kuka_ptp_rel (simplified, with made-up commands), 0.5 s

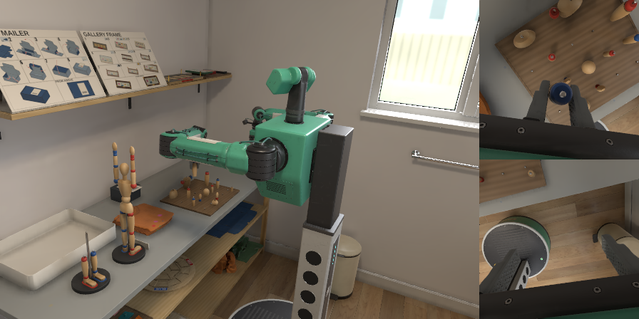R joints 21 86 -19 123 -92 94 -145, 420 -458 279, 0 0 -100, 0 -100 0, 110. L joints 87 1 -98 75 79 -68 38, 635 -156 218, 23 -19 -95, -63 -77 0, 26. Torso joints 701. Base. Camera -406 1335 927, 43 -83 -34, -88 -48 6

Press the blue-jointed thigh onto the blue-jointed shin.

R: PTP_REL {A1 0.12, A2 0.03, A3 0.09, A4 -0.06, A5 0.15, A6 0.15, A7 -0.06}
L: PTP_REL {A1 7.54, A2 8.27, A3 3.83, A4 11.08, A5 12.49, A6 -14.27, A7 2.02}
L: GRIP(0.9)
SET_torso({t1 -1.5})
